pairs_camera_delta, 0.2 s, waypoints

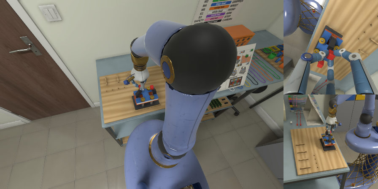R -8 -48 668, 0 53 85, -27 -81 51, 15, tips 0 -14 145, 15 9 146, -13 7 146. Base. Head -15 57. Camera 728, 0 -54 -84

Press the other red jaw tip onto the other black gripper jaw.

position x=-1 y=-1 z=+1 rotation rx=+0.0 ry=+0.3 rz=+0.7 grip=-14 thumb thumb_x=+0 thumb_y=+13 thumb_z=-7 index index_x=-18 index_y=-9 index_z=-10 middle middle_x=+18 middle_y=-8 middle_z=-10 | base forward=+0 left=+0 turn_left=+0.0 | head pan=+0.3 tilt=+0.0
